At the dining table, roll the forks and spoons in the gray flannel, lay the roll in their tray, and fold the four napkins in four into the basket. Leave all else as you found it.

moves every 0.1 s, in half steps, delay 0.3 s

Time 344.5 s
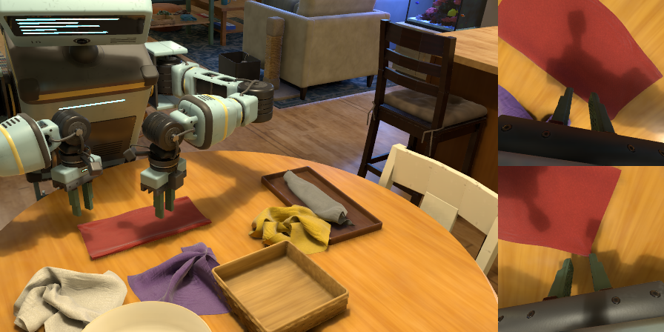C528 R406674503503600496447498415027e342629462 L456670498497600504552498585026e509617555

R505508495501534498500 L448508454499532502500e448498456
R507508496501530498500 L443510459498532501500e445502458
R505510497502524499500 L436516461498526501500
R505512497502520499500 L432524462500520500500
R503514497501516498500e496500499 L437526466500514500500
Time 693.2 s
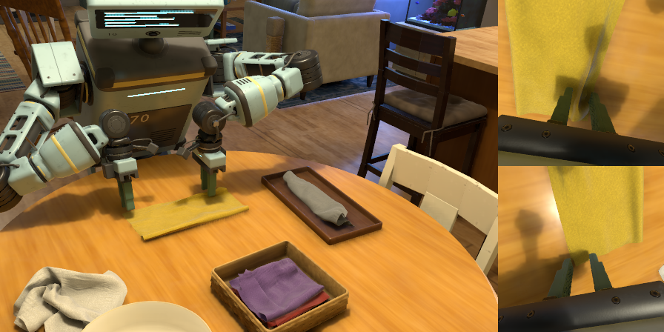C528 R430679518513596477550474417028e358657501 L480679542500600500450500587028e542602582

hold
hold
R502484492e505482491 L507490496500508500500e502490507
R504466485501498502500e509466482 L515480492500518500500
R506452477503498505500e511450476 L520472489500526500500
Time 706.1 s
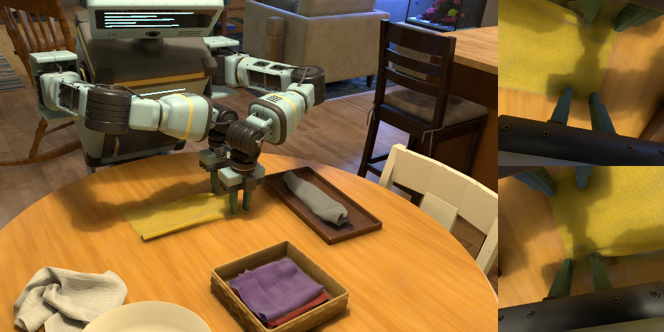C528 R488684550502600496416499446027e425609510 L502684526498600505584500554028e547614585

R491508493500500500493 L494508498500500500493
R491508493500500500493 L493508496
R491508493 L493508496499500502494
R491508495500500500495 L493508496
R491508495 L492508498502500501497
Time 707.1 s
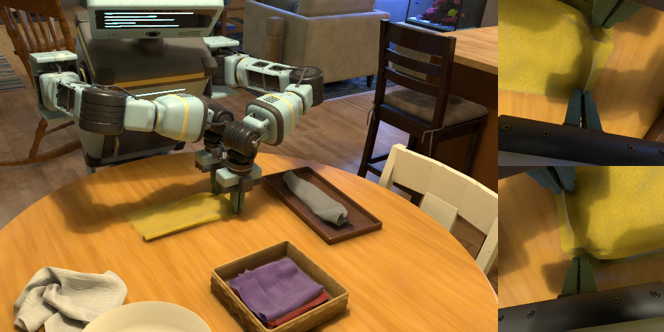C528 R485684548503600495416500446002e423609508 L500684525498600504584500554003e545615584

R497508497499500502504
L500508500502500501504
hold
hold
hold
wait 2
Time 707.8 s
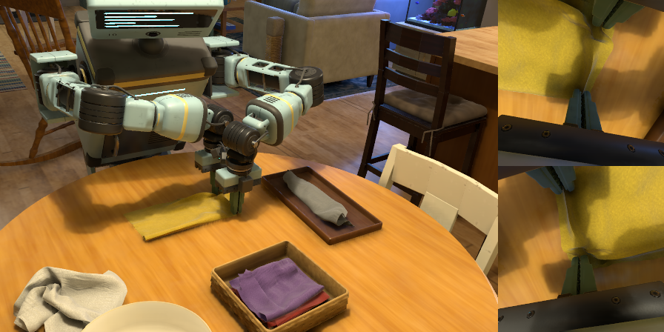C528 R485684548503600496416500446002e422609508 L499684525497600505584500554003e545615583

R499500498 L500498500
R498490499 L500488500e498486499
R498476499 L499474498
R498466499 L496464499498502499500
R496464499 L496464499
R497462497 L499462498500500500500
R495464496 L497464497502498501500
R493466496500498500500 L495466496
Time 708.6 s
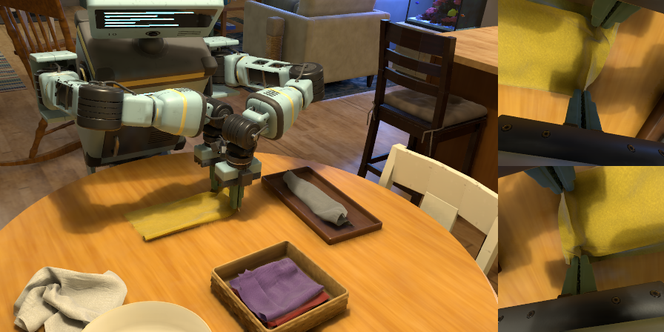C528 R485679548502600495416499446002e421606507 L499679525497600504585500553003e545612584

R491470493 L495470496500498500500
R493476494500498500500e487480496 L495476496
R495482496 L495484496500498500500
R497488497 L497488497
R498494499 L499492498
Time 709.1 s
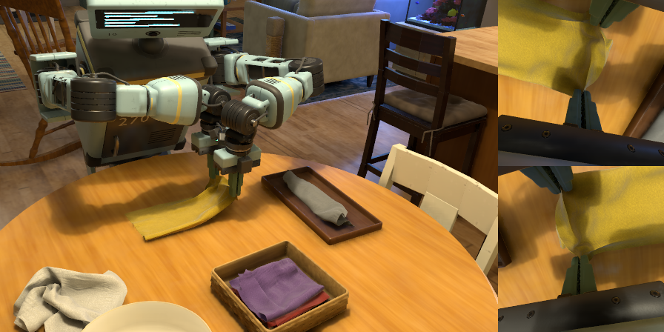C528 R483670546502600495416499446002e419602506 L498670524497600505584500554003e544608584

hold
R500500500 L500500500
hold
L500502500
R501506498 L501508498
R502514494502500501500 L501514496e500500500
R502520492 L504520495
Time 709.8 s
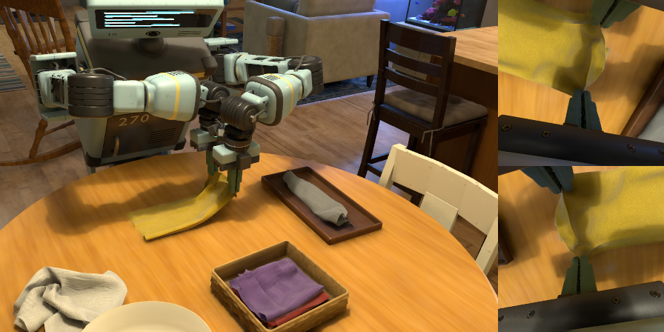C528 R483667546502600495416499445002e417599506 L497667523497600505584500555003e544606583

R502522492504502501500 L504524493500502500500
R502524492 L504526493
R503526490501502502500 L505526491
R503526490501500502500 L504528493
R502526492502500501500 L504528493
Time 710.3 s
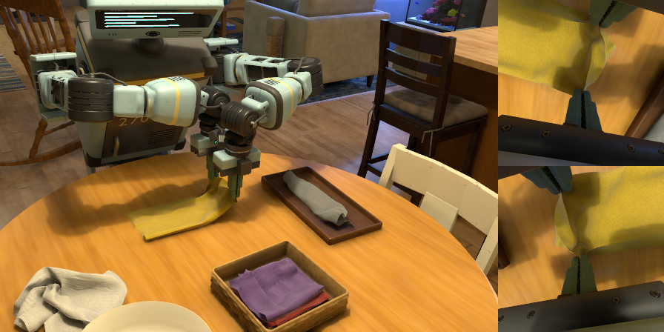C528 R483671545502600497416500446002e417602506 L498672522497600505584500554003e543608582

R502524494502500501500 L504526493
R502524492 L502524492
R502520492502500501500 L502522494
R502518494 L503518497500502500500
R501514496 L503514497
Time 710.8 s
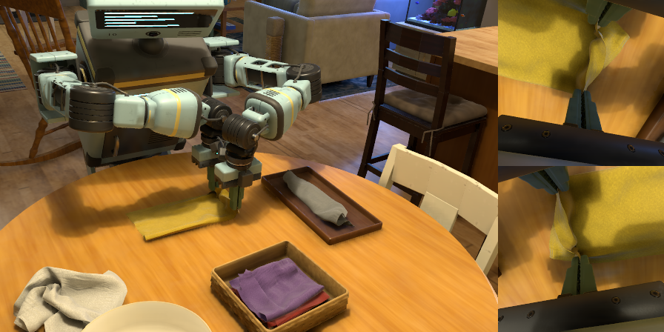C528 R483678543500600499416500446002e418607505 L499679520497600505584500554003e543612581

R501510498 L501510496
hold
L500504500
hold
hold
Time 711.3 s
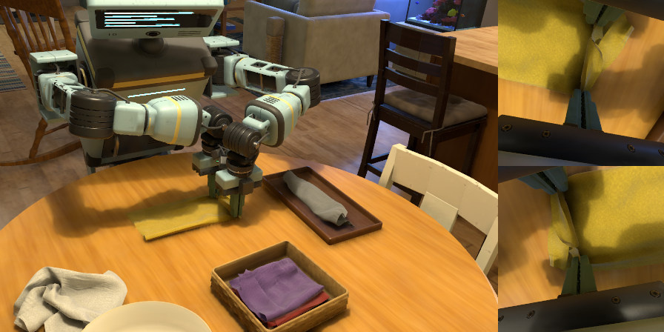C528 R484682541500600499416500446002e418610504 L500683519497600505584500553003e542615580

R500502500502500501532
hold
hold
R500500500
hold
hold
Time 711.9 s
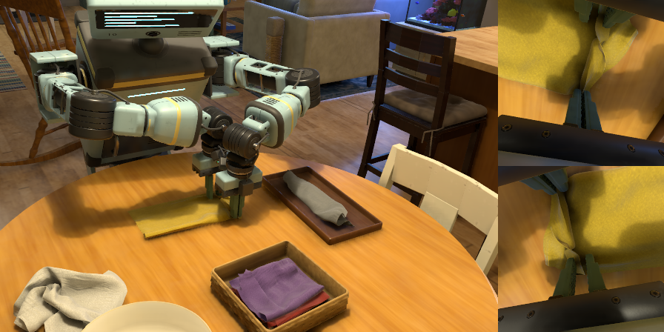C528 R484682541500600500416500446024e418610504 L500683519497600505584500554003e542615580

hold
R500492500e501488502
R500484500 Le497492497
R501478502
R501476502
R505480505
R509482507
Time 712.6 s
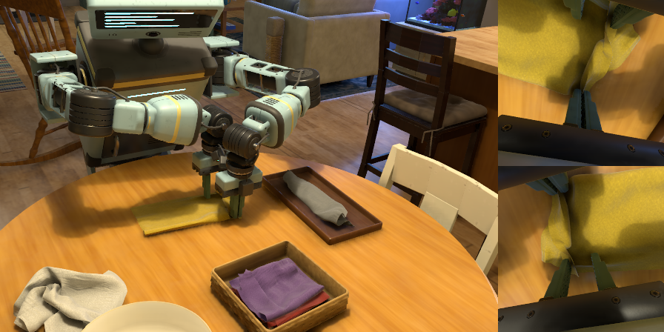C528 R484681541500600500416500446034e418608504 L500683519497600505584500554003e542614580

R509488507
R507492504
hold
hold
hold
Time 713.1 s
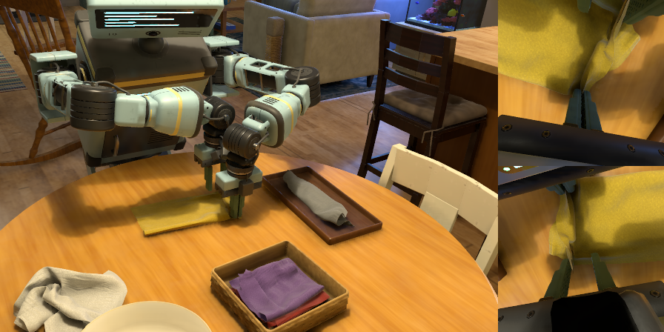C528 R485676542500600500416500446034e418606505 L500683519497600505584500554003e542614580

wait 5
R508498500500508500500
R515496500500516500500
R521494500500522500500
R523496498500526500500
R523504498500526500500
